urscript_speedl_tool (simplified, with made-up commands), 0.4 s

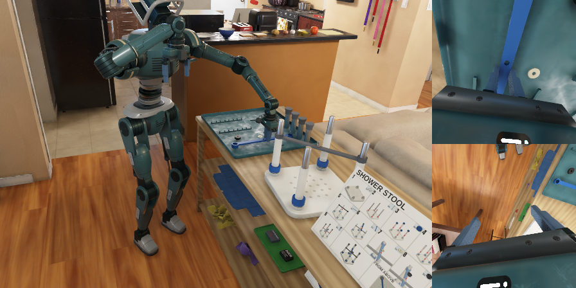R -147 431 1368, 0 100 0, 64 0 77, 110. L 325 878 1702, 0 100 2, -37 -2 93, 21. Base. Camera 909, 2 48 88, 100 -4 0

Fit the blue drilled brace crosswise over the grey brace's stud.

right: speedl(in_tool([0.000, 0.000, 0.000, 0.00, 0.00, 0.00]), a=5)
right: rq_move(0)
left: speedl(in_tool([0.003, -0.002, -0.229, -0.01, 0.00, -0.26]), a=5)
left: rq_move(255)
set_base([0.000, 0.000, 0.000])
